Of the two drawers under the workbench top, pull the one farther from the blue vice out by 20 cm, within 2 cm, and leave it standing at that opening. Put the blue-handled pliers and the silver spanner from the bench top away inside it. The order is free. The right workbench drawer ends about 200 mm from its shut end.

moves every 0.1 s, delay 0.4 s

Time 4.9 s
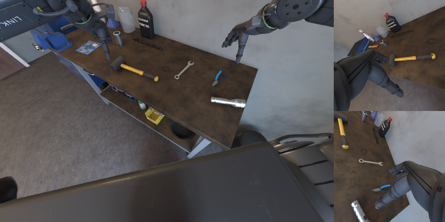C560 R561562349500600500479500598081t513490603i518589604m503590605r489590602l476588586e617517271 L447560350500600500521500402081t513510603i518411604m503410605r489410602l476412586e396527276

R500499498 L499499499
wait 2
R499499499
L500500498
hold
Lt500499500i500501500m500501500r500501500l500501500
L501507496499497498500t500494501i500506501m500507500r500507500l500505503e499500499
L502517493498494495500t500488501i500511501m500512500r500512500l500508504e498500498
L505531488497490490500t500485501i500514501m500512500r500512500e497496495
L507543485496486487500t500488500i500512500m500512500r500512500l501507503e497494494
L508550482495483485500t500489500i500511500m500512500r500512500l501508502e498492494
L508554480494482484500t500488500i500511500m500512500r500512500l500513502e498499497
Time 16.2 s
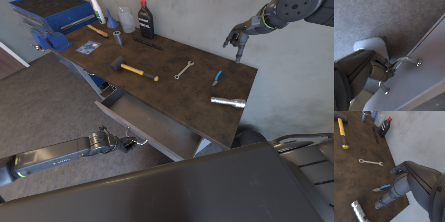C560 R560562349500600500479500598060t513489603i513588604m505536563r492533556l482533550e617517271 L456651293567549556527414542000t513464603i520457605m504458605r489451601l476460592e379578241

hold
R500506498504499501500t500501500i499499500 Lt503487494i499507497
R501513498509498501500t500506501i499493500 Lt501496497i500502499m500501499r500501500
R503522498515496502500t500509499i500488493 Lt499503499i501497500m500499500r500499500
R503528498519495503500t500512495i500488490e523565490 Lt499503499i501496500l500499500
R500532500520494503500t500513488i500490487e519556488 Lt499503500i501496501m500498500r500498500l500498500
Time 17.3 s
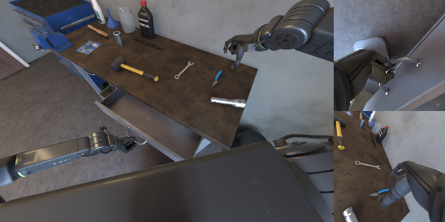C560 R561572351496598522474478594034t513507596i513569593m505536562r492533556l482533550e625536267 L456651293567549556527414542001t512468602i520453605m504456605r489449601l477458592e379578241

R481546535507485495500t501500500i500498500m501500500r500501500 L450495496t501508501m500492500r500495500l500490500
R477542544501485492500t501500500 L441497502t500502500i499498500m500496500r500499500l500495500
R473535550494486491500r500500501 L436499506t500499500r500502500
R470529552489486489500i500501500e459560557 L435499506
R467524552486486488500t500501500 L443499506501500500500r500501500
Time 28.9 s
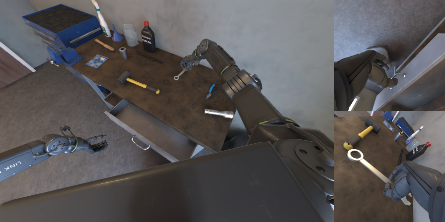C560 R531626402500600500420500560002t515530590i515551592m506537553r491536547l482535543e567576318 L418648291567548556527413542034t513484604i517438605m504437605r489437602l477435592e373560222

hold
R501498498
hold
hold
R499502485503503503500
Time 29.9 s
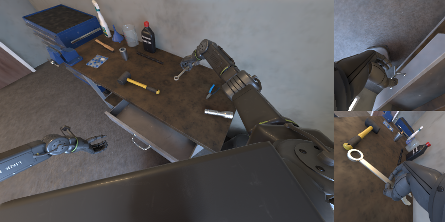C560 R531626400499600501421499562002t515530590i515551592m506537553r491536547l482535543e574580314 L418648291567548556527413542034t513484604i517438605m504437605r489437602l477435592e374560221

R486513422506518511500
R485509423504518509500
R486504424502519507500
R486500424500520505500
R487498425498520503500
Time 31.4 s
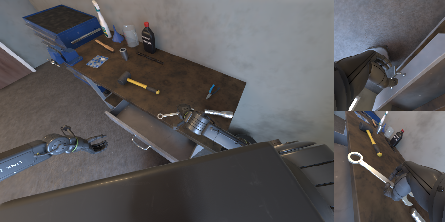C560 R516636317491598517486482597002t515530591i515550591m506537553r491536547l482535543e586619250 L417649291567548556527413542034t513484604i517438605m504437605r489437602l477435592e373560222

R493538457490518496500e452480441
R495529469493513497500t502517489r500500499e468484464
R498518482
R500508491498503499500
Rt502518487i502488494
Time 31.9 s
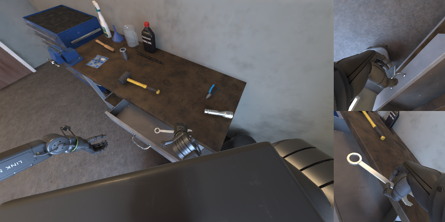C560 R513649295498600504516496599002t515529592i515549590m506537553r491536547l482535543e560618213 L418648292567548556527413542034t513484604i517438605m504437605r489437602l477435592e374560223

Ri502490497
Ri500496502
Rt502518488i500497503
Rt502515490i499499505r500500501
R501500500t502513491i499500505m500500501l500500501
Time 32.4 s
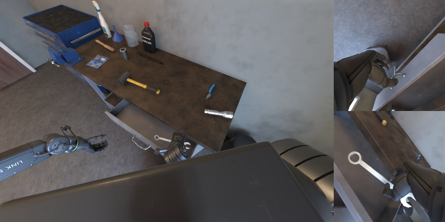C560 R512654290500600501522499598000t515529593i518541583m506537553r491536547l482535543e555616208 L418648292567548556527413542034t513484604i517438605m504437605r489437602l477435592e373560223

R501500501t502514490i499500505m500500502r500500502
hold
Rt502511493i499502506m500500502r500499502l501499501
Rt501510494i498503507m500499502r500499502l501499502
hold
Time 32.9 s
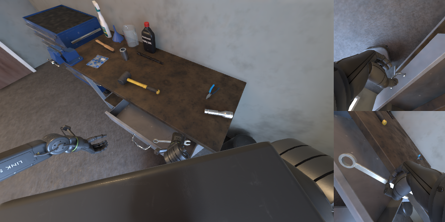C560 R512654290500600501522499598000t514530594i518539583m506537554r492536548l482535544e555616208 L418648292567548556527413542034t513484604i517438605m504437605r489437602l477435592e373560223

Rt502510493i500501503m500500502r500500502l500500502
R501500500t502509494i501497499
Rt502508495i501496498
R502500501i500495498
R508494508500496500500t500501499i499501500m500500501
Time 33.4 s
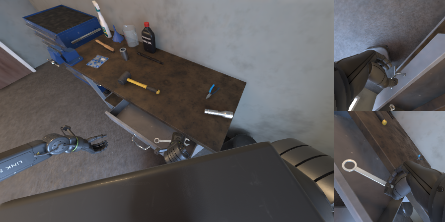C560 R512654291500600501522499598000t514534592i516543590m506536556r492535551l482534546e555616209 L418648292567548556527413542034t513484604i517438605m504437605r489437602l477435592e373560223

R517487518501491500500t499485504i497516504m500500503r500500501l500499502
R528480532501485500500t499473503i497527504m500501503r500500502
R536476542502481499500t499476503i497525503m500500502l501499502
R541474550503479499500t499484500m500499502r500500502l500500501
R543475553503478499500l500500501
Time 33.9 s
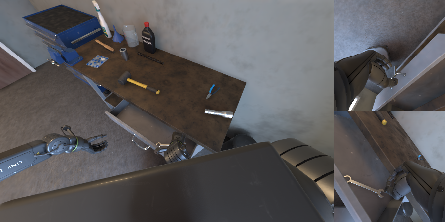C560 R513653292500600501520499598000t514534591i516544591m506537558r492535552l482534547e557617210 L418648292567548556527413542034t513484604i517438605m504437605r489437602l477435592e374560223

R544477555503478499500t500497499r500499501l500500501e556501559
R545480556502479499500
R545483557502480500500r500499501
R545486557502481500500
R545489558502481500500
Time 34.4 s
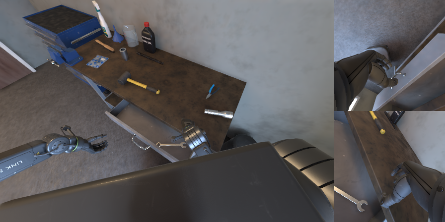C560 R527644310501600503493497600035t512506595i512572595m506536562r492535555l482533550e574621229 L418648292567548556527413542034t513484604i517438605m504437605r489437602l477435592e373560222

R546491558501482500500 L501499499
R546494558501483500500
R547497558501483500500
R547500558501484500500
R547502558500484500500e512477545
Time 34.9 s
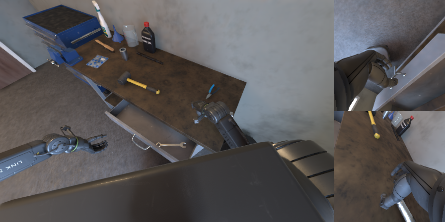C560 R545638333501600506465495594036t513506594i512572595m506536562r492534556l482533550e595614251 L417648292567548556527413542034t513484604i517438605m504437605r489437602l477435592e373560222

R547506557500484500500
R546510557499484500500
R546516555499484500500
R543521552498484499500
R534526541497485499500
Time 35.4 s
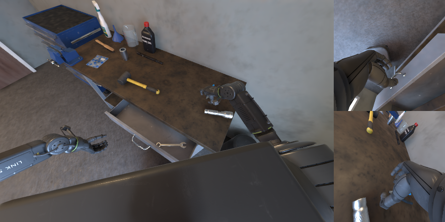C560 R563638357500600506444496582036t513506594i512572595m506536562r492534556l482533550e603603270 L417648291567548556527413542034t513484604i517438605m504437605r489437602l477435592e373560222

R522527528496487499500
R511521514497491499500
hold
R500506500
R500502499500499499500
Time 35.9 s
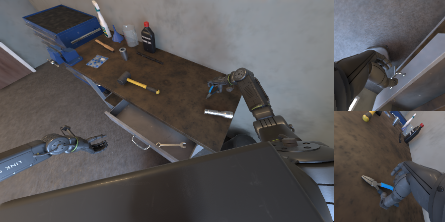C560 R580645379499600502427498568036t513506594i512572595m506536562r492534556l482533550e594596292 L417648291567548556527413542034t513484604i517438605m504437605r489437602l477435592e373560222

hold
hold
hold
hold
hold
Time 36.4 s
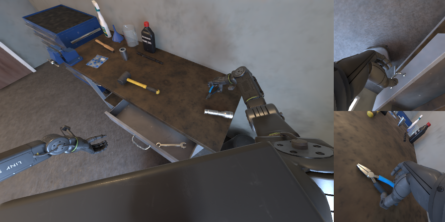C560 R582649381500600500423499563036t513506594i512572595m506536562r492534556l482533550e591594296 L418648291567548556527413542034t513484604i517438605m504437605r489437602l477435592e373560222

R500500498
R500501498
R501502498500502500500
R501504497
R501505497500503500500
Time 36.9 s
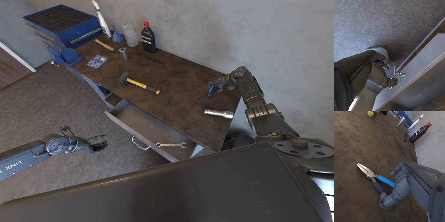C560 R582649381500600500423500563036t513506594i512572595m506536562r492534556l482533550e591594296 L418648291567548556527413542034t513484604i517438605m504437605r489437602l477435592e373560222

R501506497
R501506498
R500506499
R500506499
R500506499
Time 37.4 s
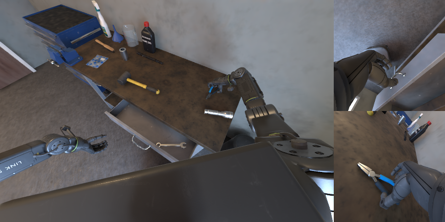C560 R582651381500600500424500565036t513506594i512572595m506536562r492534556l482533550e591595295 L418648291567548556527413542034t513484604i517438605m504437605r489437602l477435592e373560222

R500506499
R500506499
R500506499
R500506499
R500499499
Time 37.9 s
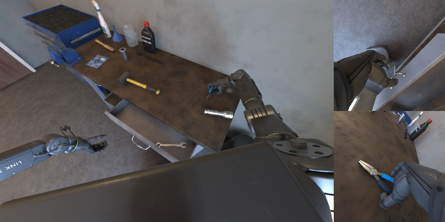C560 R583654381500600500425500566036t513506594i512572595m506536562r492534556l482533550e590595296 L418648291567548556527413542034t513484604i517438605m504437605r489437602l477435592e373560222

hold
hold
hold
Ri500501500
hold
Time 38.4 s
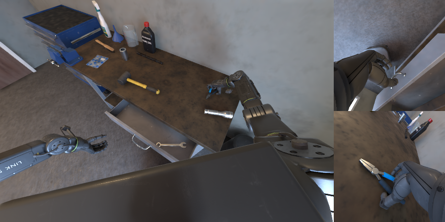C560 R582655381500600500425500566036t513506594i512572595m506536562r492534556l482533550e589595297 L418648291567548556527413542034t513484604i517438605m504437605r489437602l477435592e373560222

Rt500502499i500499498
R500501498t500505497i500495497
R500502498
Rt501505498i501496499
Ri501497499
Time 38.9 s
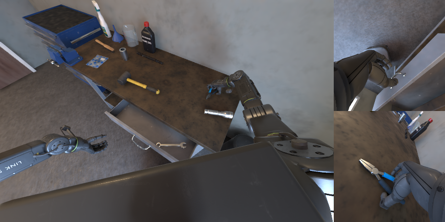C560 R583655381500600500425500566035t513506594i512572594m506536562r492534556l482533550e589595296 L418648291567548556527413542034t513484604i517438605m504437605r489437602l477435592e373560222

Rt501506500i500500499
hold
Rt500502500
Rt500503499i501493499r500500499l500500499
Rt500509497i502486496m500500498r500500497l501500498
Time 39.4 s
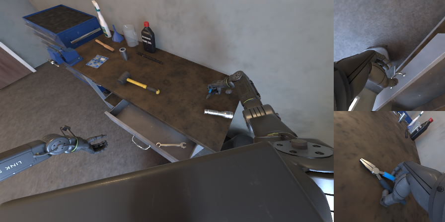C560 R582655380500600500425500566026t513513591i513567591m506536562r492534556l482533550e589596296 L418648291567548556527413542034t513484604i517438605m504437605r489437602l477435592e373560222

Rt501515496i503482494m500500497
Rt501515496r500500497l501500498
Rt501516495i502484494m500500497l501500498
Rr500500498
Rm500500497r500500498l500500498
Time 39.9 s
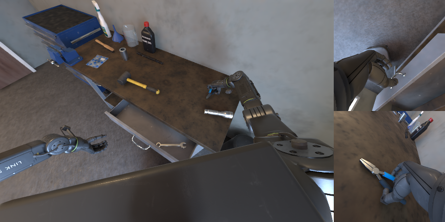C560 R582655380500600500425500566022t514516590i513565591m506536560r492534553l482533548e589596296 L418648291567548556527413542034t513484604i517438605m504437605r489437602l477435592e373560221

Rr500500498l500500498
hold
Rm500500498r500501498l500501498
hold
hold
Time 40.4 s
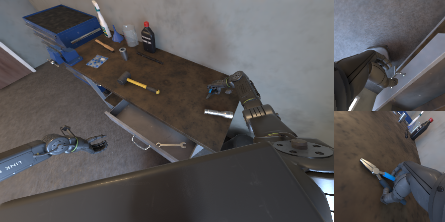C560 R582656380500600500425500566022t514516590i513565591m506536557r492533551l483533546e589596296 L418648291567548556527413542034t513484604i517438605m504437605r489437602l477435592e373560222

R499498499m500501498r500501499l500501499
hold
hold
hold
R497489498r499501499l500501500
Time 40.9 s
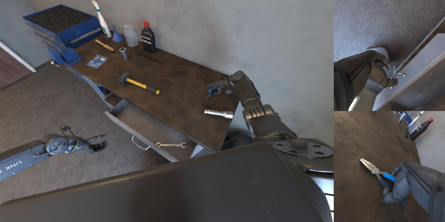C560 R582655380500600500425500566022t514516590i513565591m506537554r492534548l482534543e589596296 L418648291567548556527413542034t513484604i517438605m504437605r489437602l477435592e373560222

R492480496
R478470494499501500500
R462465492498503500500
R449465493497504500500
R440468493497505501500
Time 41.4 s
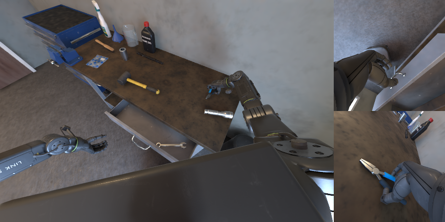C560 R582654380500600500425500566022t514516590i513565591m506537553r492536547l482535543e591596295 L418648291567548556527413542034t513484604i517438605m504437605r489437602l477435592e373560221

R435472493497507501500
R433476494498508501500
R432480493498509501500
R431483492498510501500
R431485491499511501500e476507509
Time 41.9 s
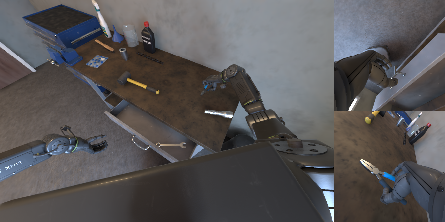C560 R562640378500600497429503570022t514516590i513565591m506537553r491536547l482535543e591599292 L418648291567548556527413542034t513484604i517438605m504437605r489437602l477435592e373560222

R431486489499512501500e477505511
R432488487500513501500e478502512
R432490485500514501500e476501513
R433491482500515500500e476497516
R433493479500515500500e476493519
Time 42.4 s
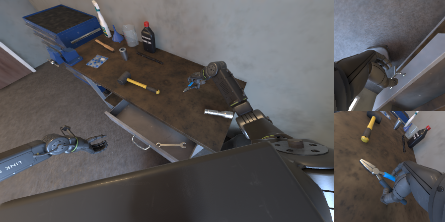C560 R534634375500600494439504579022t514516590i513565591m506537553r491536547l482535543e583602294 L418648291567548556527413542034t513484604i517438605m504437605r489437602l477435592e373560221

R433495476501516500500e475490521
R435498474501517500500e471487522
R436501471501517500500e467487522
R438504469501518500500e462486521
R439507466501518500500e459475527
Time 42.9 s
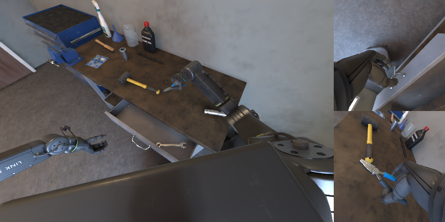C560 R509631369499600494455505589022t514516590i513565591m506537553r491536547l482535543e574601301 L418648291567548556527413542034t513484604i517438605m504437605r489437602l477435592e373560221

R440511464501518500500e455457535
R443516463502519499500e447444537
R449521463502519499500e436442530
R453525464502519499500e427452516
R455528464502519499500e422466500
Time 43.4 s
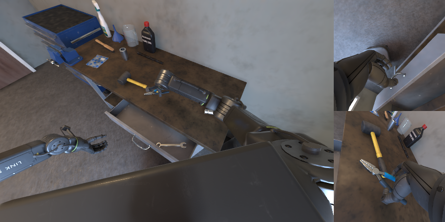C560 R483633356498600496478504598022t514516590i513565591m506537553r491536547l482535543e559592311 L418648291567548556527413542034t513484604i517438605m504437605r489437602l477435592e373560221

R457530463502519499500e421483486
R459531464502518499500e424495475
R465527468502514499500e437504471
R473522475501511500500e452507473
R484512484
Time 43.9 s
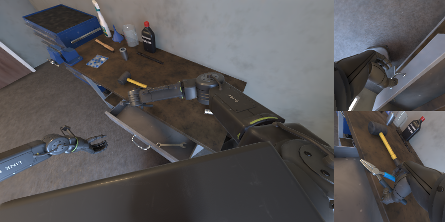C560 R460645340499600499507501600022t514516590i513565591m506537553r491536547l482535543e531575316 L418648291567548556527413542034t513484604i517438605m504437605r489437602l477435592e374560221

R493505491
R498501496500501500500
hold
hold
hold
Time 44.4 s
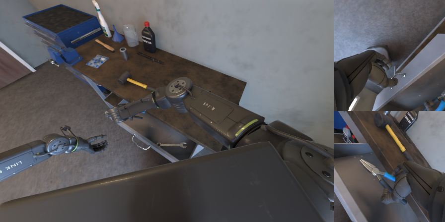C560 R450653331500600500521500598022t514516590i513565591m506537553r491536547l482535543e514577308 L418648291567548556527413542034t513484604i517438605m504437605r489437602l477435592e374560222

hold
R507509496
R512519494e507518496
R518530493e513527494
R521535493e517535491
